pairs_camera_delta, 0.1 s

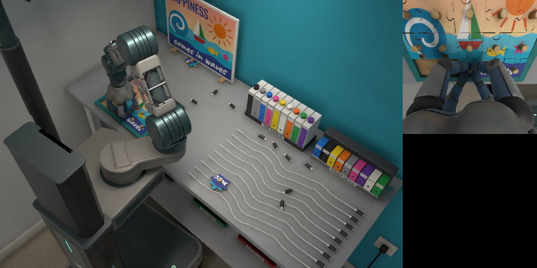R -310 -90 1668, -1 64 77, 4 77 -63, 15, tips 0 -18 157, 17 0 158, 0 17 158, -17 0 158. Base. Camera 1270, 1 -63 -77

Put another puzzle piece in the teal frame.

position x=+0 y=-3 z=-3 grip=+6 thumb thumb_x=+0 thumb_y=-3 thumb_z=+0 index index_x=+5 index_y=+0 index_z=+0 middle middle_x=+0 middle_y=+4 middle_z=+0 ring ring_x=-4 ring_y=+0 ring_z=+0 | base forward=+0 left=+0 turn_left=+0.0
